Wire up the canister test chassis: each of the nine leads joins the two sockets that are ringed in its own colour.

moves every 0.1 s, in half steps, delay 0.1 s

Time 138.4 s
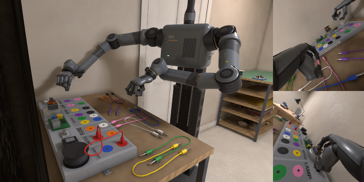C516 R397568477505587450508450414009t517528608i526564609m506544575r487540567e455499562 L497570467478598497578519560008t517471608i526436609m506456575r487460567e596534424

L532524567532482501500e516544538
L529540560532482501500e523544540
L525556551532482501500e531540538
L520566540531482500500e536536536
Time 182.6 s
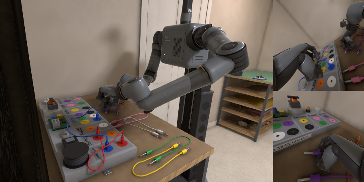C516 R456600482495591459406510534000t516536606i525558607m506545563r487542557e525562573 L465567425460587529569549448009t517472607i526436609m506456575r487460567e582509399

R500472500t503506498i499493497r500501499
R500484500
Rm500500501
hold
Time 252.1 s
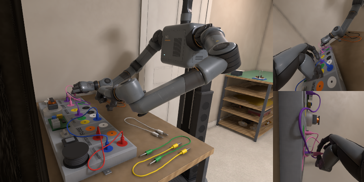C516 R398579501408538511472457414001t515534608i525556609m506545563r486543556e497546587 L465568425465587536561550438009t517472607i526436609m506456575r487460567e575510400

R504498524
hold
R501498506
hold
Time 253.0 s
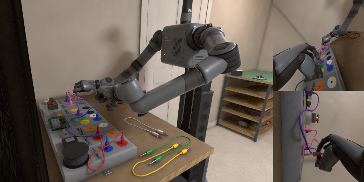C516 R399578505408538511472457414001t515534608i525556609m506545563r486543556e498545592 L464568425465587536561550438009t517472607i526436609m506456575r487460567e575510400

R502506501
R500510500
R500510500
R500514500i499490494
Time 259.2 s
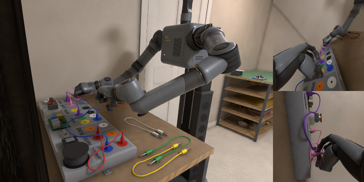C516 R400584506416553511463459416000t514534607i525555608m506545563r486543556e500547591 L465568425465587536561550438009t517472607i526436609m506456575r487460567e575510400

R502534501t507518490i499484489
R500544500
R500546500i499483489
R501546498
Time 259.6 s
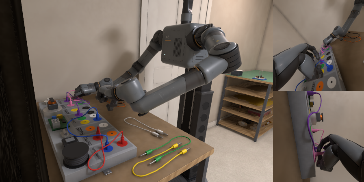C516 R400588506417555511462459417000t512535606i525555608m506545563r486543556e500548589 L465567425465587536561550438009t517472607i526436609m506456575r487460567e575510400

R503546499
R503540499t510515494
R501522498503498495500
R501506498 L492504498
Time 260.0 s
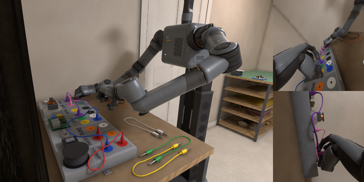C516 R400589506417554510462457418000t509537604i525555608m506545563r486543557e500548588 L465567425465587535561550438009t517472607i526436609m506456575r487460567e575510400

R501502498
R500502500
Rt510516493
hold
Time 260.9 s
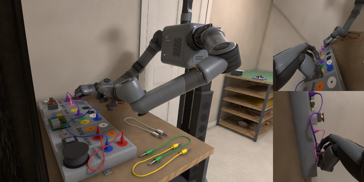C516 R400589506418556510462459417000t510536606i525555609m506545563r486543556e501548589 L465567425465587535561550438009t517472607i526436609m506456575r487460567e576510400

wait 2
Rt509516492i499485489m500500501r500500501
R498498499t508507497i500494495m500499505r500499505
Rt505497500i500505498m500501507r500500507
Rt505493501i501509499m500499509r500498508
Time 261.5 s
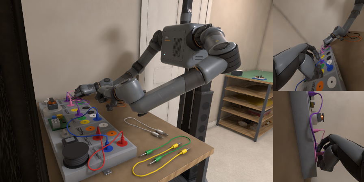C516 R400589506418556510462459417000t511535606i525555609m506545565r487542557e501548589 L465567425465587536561550438009t517472607i526436609m506456575r487460567e576510400

R501490498t506493501i501510500m500499507r500498508
R501482498t505495501m500499506
R499478502i500502501m500500504r500500502
R499482502t500501500
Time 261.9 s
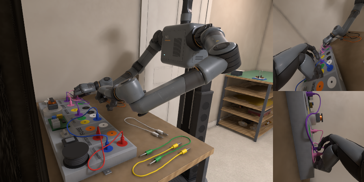C516 R400586505418556510462459417010t518528608i526565609m506543574r487540567e501548590 L465568425465587536561550438009t517472607i526436609m506456575r487460567e576510400

R502486501t499501500i500499500
hold
R500498500m500500499
hold
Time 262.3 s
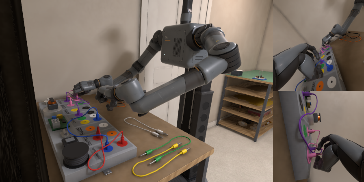C516 R401583506418556510462459417009t518528608i526564609m506544576r487540567e501548591 L465567425465587536561550438009t517472607i526436609m506456575r487460567e576510400

hold
hold
R514484499 L514496469493502493500
R531470496 L530492436483504485500
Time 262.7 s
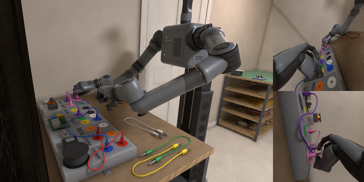C516 R401583506418556510462459417009t518528608i526564609m506544575r487540567e500548591 L465568424466587535561549438009t517472607i526436609m506456575r487460567e576510400

R548460487496502495500 L540488416479506480500
R561456477492502490500 L544490414479506477500
R575460466488502485500e512504507 L544490410477506476500
R582470454485504479500e512510496 L543490411476506478500
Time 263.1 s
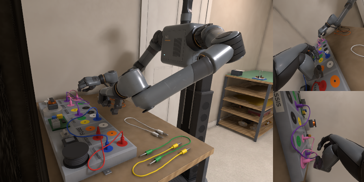C516 R410575503420559509460458418009t518528608i526564609m506544575r487540567e503548595 L472566408478594524564533431009t517472607i526436609m506456575r487460567e576501397

R584484448482504475500e517518480 L542490413476506478500
R585490442482504475500e522524469 L543490411476506478500
R582494440484504476500e523526463 L540490419481506481500
R583496438484504476500e525526456 L534492429485504486500
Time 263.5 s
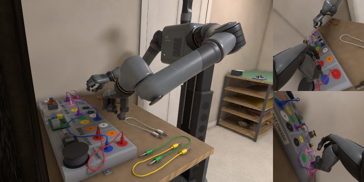C516 R430571490432574502450456426009t518528608i526564609m506544575r487540567e506551591 L483564386495600505564507423009t517472607i526436609m506456575r487460567e574494397

R582496440484504476500e526524455 L520496460491502492500
R582496440485504474500e527522453
R582496443486504473500
R583496441486504473500
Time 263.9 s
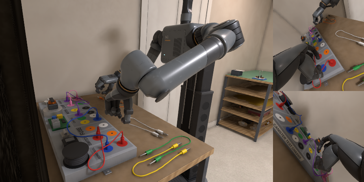C516 R448571476447584494440457433009t518528608i526564609m506544575r487540567e512556582 L487563379500600500563500422009t517472607i526436609m506456575r487460567e572492397

R584498439486504473500
R583496438488502474500e513506452
R582496440489502472500e480494460
R581498442489504472500e463486461
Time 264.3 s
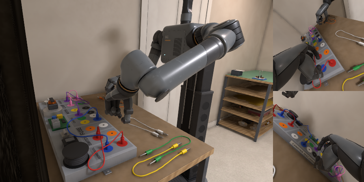C516 R467571462464592486430464438009t518528608i526564609m506544575r487540567e518560570 L487563379500600500563500422009t517472607i526436609m506456575r487460567e572492397

R582498440490504470500e459480456
R583496441492502471500e459476452
R586496440492502471500e479482447
R584498439492504471500e510494442
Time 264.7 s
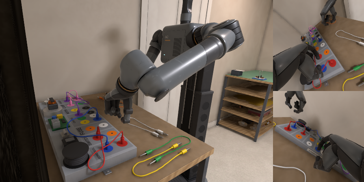C516 R485571449483597480422475443009t518528608i526564609m506544575r487540567e509556561 L486563379500600500563500422009t517472607i526436609m506456575r487460567e572492397

R584498439493504470500
R583502441493502470500e539500444
R581518442495502471500e513490452
R573536446495502471500e485480460
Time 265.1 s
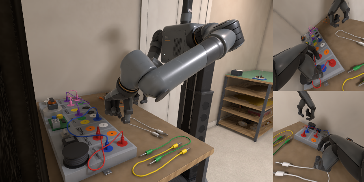C516 R504572435504597475416490446009t518528608i526564609m506544575r487540567e514555549 L487563379500600500563500422009t517472607i526436609m506456575r487460567e572492397

R559558457495504471500e472476473
R548574468496504472500e473478483
R531576479497502475500e488490493
R520566487498502480500e495498497
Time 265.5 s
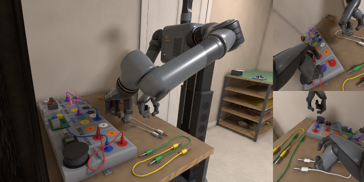C516 R516585426523593472414505449009t518528608i526564609m506544575r487540567e510550542 L486563379500600500563500422009t517472607i526436609m506456575r487460567e572492397

R513544494e490496496
R506524499499500497500e488492497
R500510500e493494500
hold
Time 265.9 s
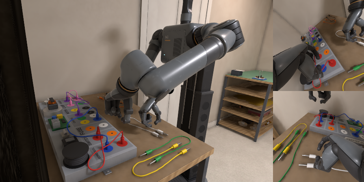C516 R519593425528591471414510449009t518528608i526564609m506544575r487540567e508549541 L486563379500600500563500422009t517472607i526436609m506456575r487460567e572492397

hold
hold
R505514489500504500500e497494486
R508530479500508500500e496484472
R509534482500508500500e496482472
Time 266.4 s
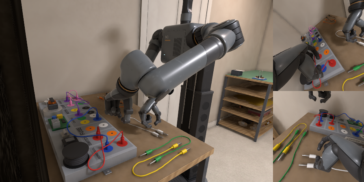C516 R519594424528591470414510450009t518528608i526564609m506544575r487540567e508548540 L487563379500600500563500422009t517472607i526436609m506456575r487460567e572492397

R506530490500506500500e493484481
R502526497e491488488
R498520499e492490490
R496514495e492488490
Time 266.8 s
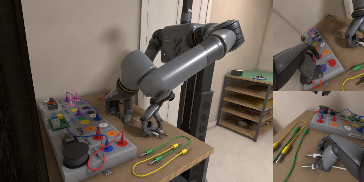C516 R520601421527591469412510454009t518528608i526564609m506544575r487540567e507545535 L487563379500600500563500422009t517472607i526436609m506456575r487460567e572492397

R491516492t499500500e491488488
R493518493e493490489
R493520496e495492492
R497520498t498501500e500496496 L499500497
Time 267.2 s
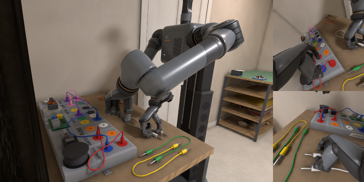C516 R519602419528591469412511454010t519528608i526564609m506544575r487540567e504542532 L487563379500600500563500422009t517472607i526436609m506456575r487460567e572492397

hold
Rt496500500
hold
Rt497501501i500497500
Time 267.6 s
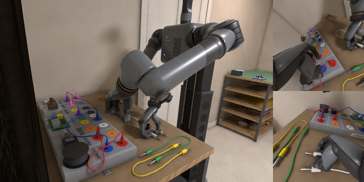C516 R518602419528591469412512454008t519530607i526564609m506544575r487540567e504541531 L486563379500600500563500422009t517472607i526436609m506456575r487460567e572492397

R501516506t498503501i500495500
hold
Rt498498500i500495500
Rt499498500i500500501
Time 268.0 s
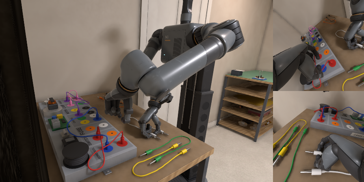C516 R518603419527591469412511454003t518532607i525560608m506544575r487540567e504541532 L487563379500600500563500422009t517472607i526436609m506456575r487460567e572492397

Rt500505498i500494498m500500498r500500498
Rt501513495i499489494m500500497r500500497
Rt502518492i499485491m500500497
Ri499486492m500500497r500500497
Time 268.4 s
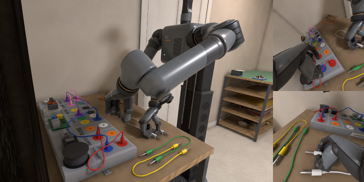C516 R518603419527591468412510454001t518533606i525557607m506544574r487541565e504541532 L487563379500600500563500422009t517472607i526436609m506456575r487460567e572492397

Ri499486492m500500497r500500497
Rm500500497
Rm500500497r500500497
R496506502
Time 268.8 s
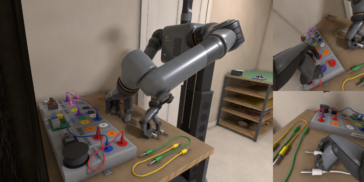C516 R519603419527591468412510454000t518534606i525557607m506544569r487541562e504541532 L487563379500600500563500422009t517472607i526436609m506456575r487460567e572492397

R496498502t502516493i499485492m500500497r500500497e493494500
R496486502e483486497
R497468501501500498500t503515493i499486492m500500497r500501497e473476495
R500456500t503511496i499489495m500500497e468470492
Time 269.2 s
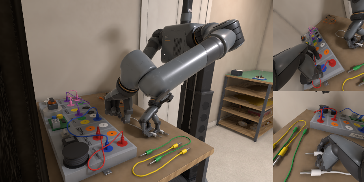C516 R518601419527591469412510454000t515535606i525556608m506544566r487541559e502540532 L486563379500600500563500422009t517472607i526436609m506456575r487460567e572492397

R501460503t503508498i499493497e470470491
R501472503t503508497m500501498r500501499e478476494
R502484501i499492496
hold
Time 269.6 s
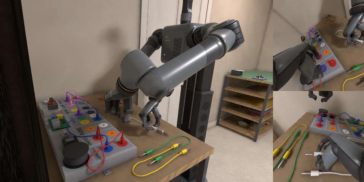C516 R518594419527591469412511454000t515534608i525556609m506544563r487542557e497534530 L486563379500600500563500422009t517472607i526436609m506456575r487460567e572492397

hold
hold
R485474505502500513500
R469446512505498526500
R461432514507498535500t503510496i499491495e471462489
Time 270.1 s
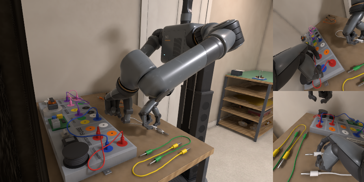C516 R517591420524592469411508454000t515534608i525556609m506545563r486542556e495533530 L486563379500600500563500422009t517472607i526436609m506456575r487460567e572492397

R461434514509498536500t504512495i499490494e473458486
R457438516510498537500t504513494i499488493e478458486
R453440516512498538500t504515493i499487492
R447448517514498539500t505516491i499485490
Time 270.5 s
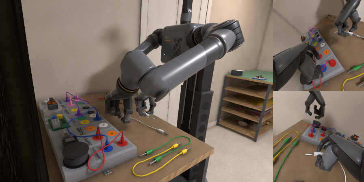C516 R507577423500597475413488453000t515534608i525556609m506545563r486542556e490525528 L486563379500600500563500422009t517472607i526436609m506456575r487460567e572492397

R444454519515498537500t505515492i499486491r500501500
R437460522515498537500t504511495i499490494r500501499
R435468521516498536500t504508497i500492496
R430478523518498535500e479460499
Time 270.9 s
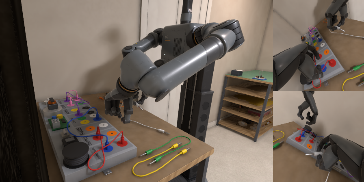C516 R495567428473595486419470449000t515535607i525556609m506545563r486543556e485517527 L487563379500600500563500422009t517472607i526436609m506456575r487460567e572492397

R430484523518498535500
R430488523520498533500r500500501
R431492524521498531500
R429494524521498531500
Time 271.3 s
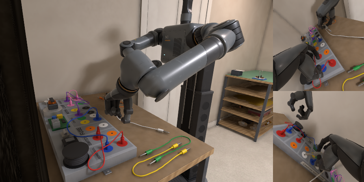C516 R479562433450587498429458443000t515534608i525556609m506545563r486543556e481510528 L487563379500600500563500422009t517472607i526436609m506456575r487460567e572492397

R427494523522498533500
R427498523525500532500e492472502
R430500523526498530500e493474500
R431506524525498527500e493482503
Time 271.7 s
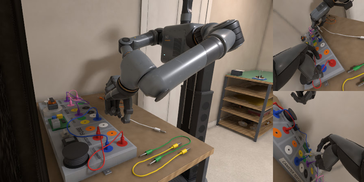C516 R463560439431572511440453435000t516534608i525556609m506545563r486543556e479505529 L486563379500600500563500422009t517472607i526436609m506456575r487460567e572492397

R431514524525498527500e497492501
R435528521528498527500e505500491
R445540518528498524500
R461548514521498520500
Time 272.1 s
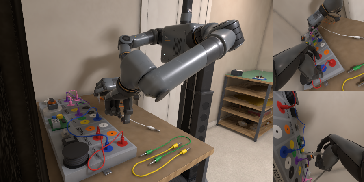C516 R448562444418553523451457425000t516534608i525556609m506545563r486543556e479502528 L486563379500600500563500422009t517472607i526436609m506456575r487460567e572492397

R476546509513500513500t503511494i499490494
R488532504t502509496i499492496
R496514502502500501500
R501504503
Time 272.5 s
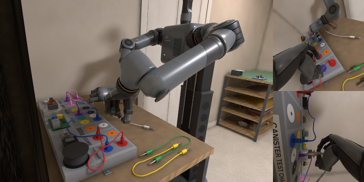C516 R441570447414541529455461420000t516534608i525556609m506545563r486543556e482508526 L486563379500600500563500422009t517472607i526436609m506456575r487460567e572492397

Ri499492495
hold
hold
hold
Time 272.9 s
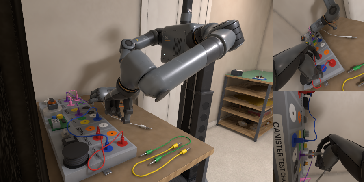C516 R441571447413541528455461420000t515534608i525556609m506545563r486543556e482508526 L486563379500600500563500422009t517472607i526436609m506456575r487460567e572492397

hold
hold
hold
hold
